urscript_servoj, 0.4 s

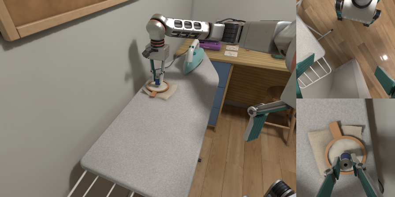R joints -35 74 46 89 -146 123 -98, 343 -749 937, 0 0 -100, 68 -73 0, 27. L joints 113 2 -85 90 -107 118 -129, 414 -65 1155, 0 0 -100, 0 100 0, 144. Torso joints 312. Camera 660 5 1422, -26 -76 -60, -94 35 -4
servoj([-0.6067, 1.2930, 0.8049, 1.5506, -2.5530, 2.1483, -1.7153]) # right
rq_move(207) # right
servoj([1.9765, 0.0320, -1.4777, 1.5694, -1.8619, 2.0517, -2.2531]) # left
rq_move(0) # left
set_torso([0.312])

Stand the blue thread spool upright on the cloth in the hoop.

servoj([-0.5912, 1.2855, 0.7686, 1.5430, -2.5405, 2.1124, -1.6985]) # right
rq_move(223) # right
